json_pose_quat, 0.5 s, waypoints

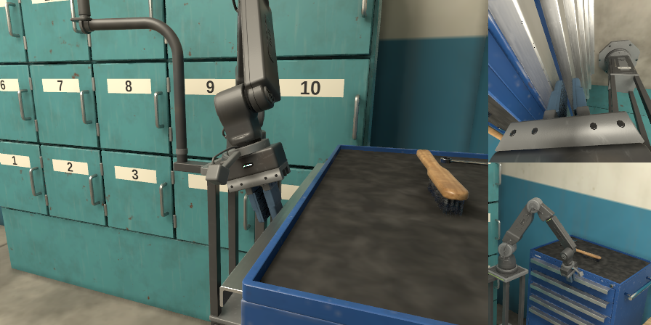R 350 175 920, 0 34 -94, 0 -94 -34, 13. Camera 880 334 1134, -91 -35 -23, -36 93 0
{"arm": {"position": [0.350, 0.175, 0.920], "rotation": [0.170, -0.985, -0.001, -0.001], "gripper": 0.013}}

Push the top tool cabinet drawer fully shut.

{"arm": {"position": [0.350, 0.186, 0.920], "rotation": [0.172, -0.985, -0.001, -0.001]}}
